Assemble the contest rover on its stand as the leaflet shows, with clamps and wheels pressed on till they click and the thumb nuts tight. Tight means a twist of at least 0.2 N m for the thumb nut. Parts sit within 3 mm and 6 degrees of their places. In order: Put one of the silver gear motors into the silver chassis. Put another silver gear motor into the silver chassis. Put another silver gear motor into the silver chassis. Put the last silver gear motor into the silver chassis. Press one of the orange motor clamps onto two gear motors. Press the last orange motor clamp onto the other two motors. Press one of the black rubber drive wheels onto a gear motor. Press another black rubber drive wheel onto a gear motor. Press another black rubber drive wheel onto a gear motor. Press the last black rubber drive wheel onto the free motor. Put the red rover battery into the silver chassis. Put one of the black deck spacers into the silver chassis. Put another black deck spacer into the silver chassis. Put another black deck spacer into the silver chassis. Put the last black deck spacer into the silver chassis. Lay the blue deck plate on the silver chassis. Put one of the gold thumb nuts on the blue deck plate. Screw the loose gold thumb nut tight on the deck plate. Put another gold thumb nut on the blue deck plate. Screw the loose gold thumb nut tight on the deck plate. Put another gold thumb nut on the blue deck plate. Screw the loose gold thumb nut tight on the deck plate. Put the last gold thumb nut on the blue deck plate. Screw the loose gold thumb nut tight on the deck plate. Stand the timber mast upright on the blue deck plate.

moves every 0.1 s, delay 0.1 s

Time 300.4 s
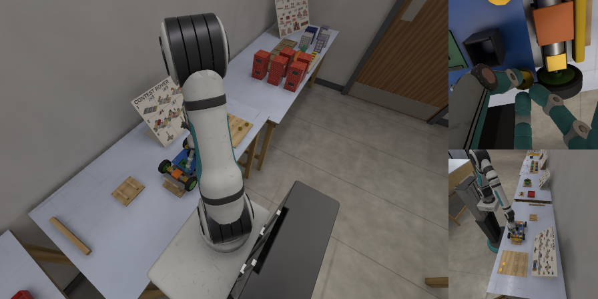C554 R473690383500600500600500503013t500486647i613463629m508512646r491512647l387463629e489541331

R501499500500448500500
R501499500500447500500
R501499499500447500500
R500500499500448500500
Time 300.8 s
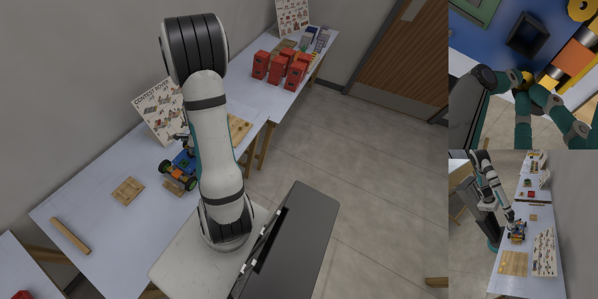C554 R473690383501600500567500574013t500486647i613463629m508512646r491512647l387463629e489541331

R500500500500448501500
R501499500500448500500
R501499499500448500500
R500499499500448500500
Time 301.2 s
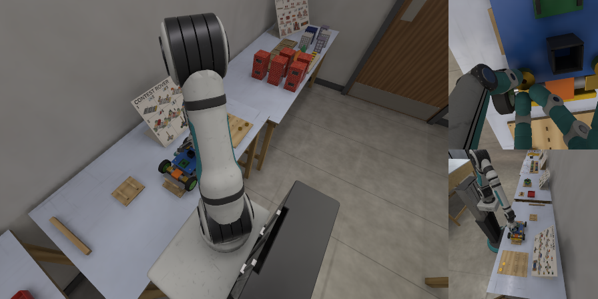C554 R473690383500600500495500600013t500486647i613463629m508512646r491512647l387463629e489541331

R501500499500448500500
R501500499500448500500
R501499499500448500500
R500499500500447500500
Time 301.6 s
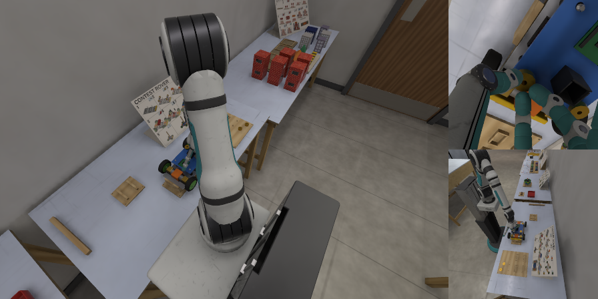C554 R473690383500600500425500567013t500486647i613463629m508512646r491512647l387463629e489541331

R500499500500447500500
R501500499500448499500
R501500499500448499500
R500499499500448500500
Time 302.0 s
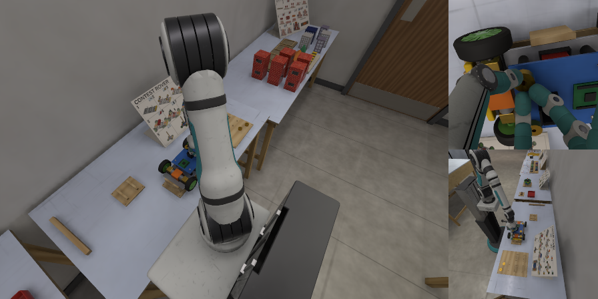C554 R473690383500600500400500493013t500486647i613463629m508512646r491512647l387463629e489541331

R500499500500448500500
R501499500500448500500
R501499499500448500500
R501499499500448500500
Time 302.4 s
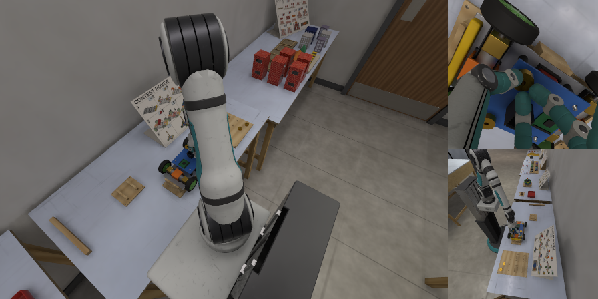C554 R473690383500600500435500424013t500486647i613463629m508512646r491512647l387463629e489541331

R500500499500447500500
R500500500500447500500
R501501500500458500500
R501504499500479500500
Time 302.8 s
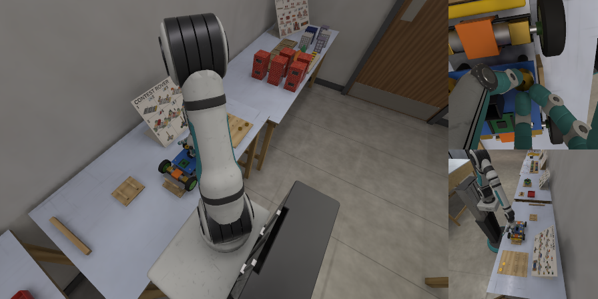C554 R473690383501600500503500400013t500486647i613463629m508512646r491512647l387463629e489542331

R501505499500504500500
R501502499500530501500
R501502499500547501500
R501502499500553500500
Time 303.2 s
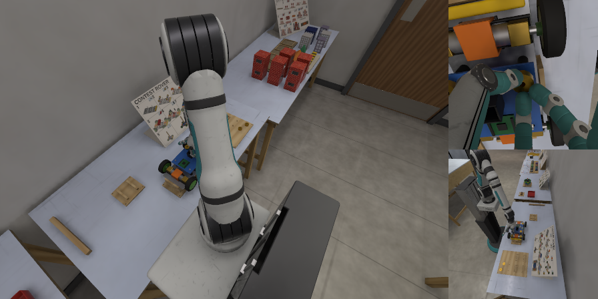C554 R473691383500600500470500405013t500486647i613463629m508512646r492512646l387463629e489542332

R501502499500554500500
R501502499500554500500m500499501
R501502500500554500500r500499501
R501502500499554500500
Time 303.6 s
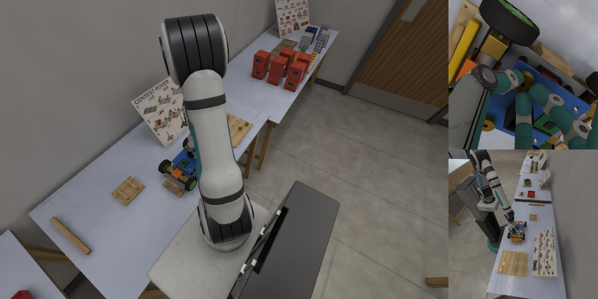C554 R473691383500600501411500455013t500486647i613463629m509511647r493513647l387463629e488542332

R501503500500554500500r499498500
R501503500500554500500
R501502500500553500500m499500499r497496499
R502502500499553500500r496496499
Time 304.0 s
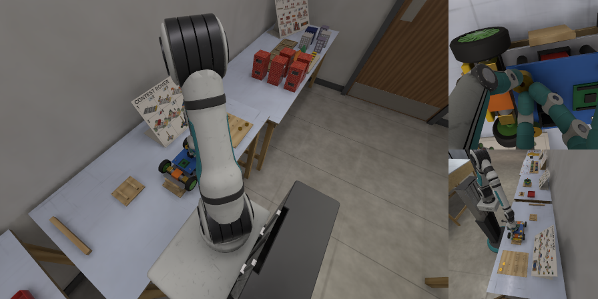C554 R472691383500600501405499532013t500486647i613463629m509511647r494514647l387463629e489542332

R502502500499554500500r496495499
R502502500500554499500t500500499
R502502499500553499500m498502500r496495499
R501502499500554500500
